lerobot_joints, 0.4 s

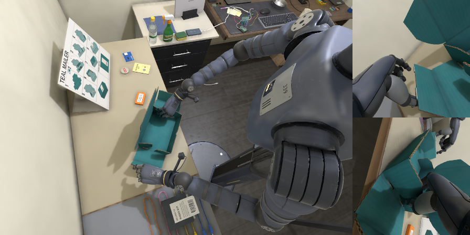R joints 25 32 -71 80 71 -15 -91, 464 -51 853, 61 13 -78, -20 98 1, 0, tips 17 43 122, 23 55 125, 6 52 125, -12 50 120, -28 50 109. L joints -27 8 1 102 -21 -16 32, 409 281 890, 41 6 -91, -90 -14 -41, 49, tips 15 -3 125, 15 -90 125, 6 -44 74, -10 -40 66, -22 -39 60. Torso joints 922. Base. Camera 313 380 1747, 6 -44 -90, -92 -38 12
{"right_j1.pos": 25.3, "right_j2.pos": 31.6, "right_j3.pos": -71.2, "right_j4.pos": 80.2, "right_j5.pos": 70.9, "right_j6.pos": -15.2, "right_j7.pos": -90.8, "right_grip.pos": 0, "right_thumb_x.pos": 17.4, "right_thumb_y.pos": 42.6, "right_thumb_z.pos": 122.4, "right_index_x.pos": 23.1, "right_index_y.pos": 54.8, "right_index_z.pos": 125.2, "right_middle_x.pos": 6.1, "right_middle_y.pos": 52.0, "right_middle_z.pos": 125.0, "right_ring_x.pos": -12.3, "right_ring_y.pos": 50.0, "right_ring_z.pos": 120.4, "right_little_x.pos": -27.5, "right_little_y.pos": 49.6, "right_little_z.pos": 109.3, "left_j1.pos": -26.8, "left_j2.pos": 7.6, "left_j3.pos": 1.3, "left_j4.pos": 102.0, "left_j5.pos": -21.4, "left_j6.pos": -16.4, "left_j7.pos": 32.3, "left_grip.pos": 51, "left_thumb_x.pos": 14.8, "left_thumb_y.pos": -3.1, "left_thumb_z.pos": 124.6, "left_index_x.pos": 14.8, "left_index_y.pos": -90.4, "left_index_z.pos": 125.3, "left_middle_x.pos": 6.2, "left_middle_y.pos": -43.7, "left_middle_z.pos": 74.1, "left_ring_x.pos": -9.9, "left_ring_y.pos": -39.9, "left_ring_z.pos": 65.9, "left_little_x.pos": -21.6, "left_little_y.pos": -39.0, "left_little_z.pos": 59.6, "t1.pos": 922.1, "forward.pos": 0.0, "left.pos": 0.0, "turn_left.pos": 0.0}

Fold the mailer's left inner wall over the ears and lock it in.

{"right_j1.pos": 26.1, "right_j2.pos": 30.9, "right_j3.pos": -72.3, "right_j4.pos": 78.2, "right_j5.pos": 73.7, "right_j6.pos": -15.1, "right_j7.pos": -92.8, "right_grip.pos": 0, "right_thumb_x.pos": 20.4, "right_thumb_y.pos": 74.3, "right_thumb_z.pos": 104.0, "right_index_x.pos": 19.1, "right_index_y.pos": 34.7, "right_index_z.pos": 115.1, "right_middle_x.pos": 5.2, "right_middle_y.pos": 41.5, "right_middle_z.pos": 119.8, "right_ring_x.pos": -11.5, "right_ring_y.pos": 46.8, "right_ring_z.pos": 119.1, "right_little_x.pos": -27.4, "right_little_y.pos": 49.6, "right_little_z.pos": 109.3, "left_j1.pos": -24.9, "left_j2.pos": 20.3, "left_j3.pos": -9.3, "left_j4.pos": 107.8, "left_j5.pos": -13.1, "left_j6.pos": -23.9, "left_j7.pos": 31.9, "left_grip.pos": 51, "left_thumb_x.pos": 15.0, "left_thumb_y.pos": -3.2, "left_thumb_z.pos": 123.9, "left_index_x.pos": 15.0, "left_index_y.pos": -90.3, "left_index_z.pos": 125.1, "left_middle_x.pos": 6.2, "left_middle_y.pos": -44.1, "left_middle_z.pos": 74.2, "left_ring_x.pos": -10.0, "left_ring_y.pos": -40.0, "left_ring_z.pos": 66.4, "left_little_x.pos": -21.3, "left_little_y.pos": -39.1, "left_little_z.pos": 59.9, "t1.pos": 922.1, "forward.pos": 0.0, "left.pos": 0.0, "turn_left.pos": 0.0}
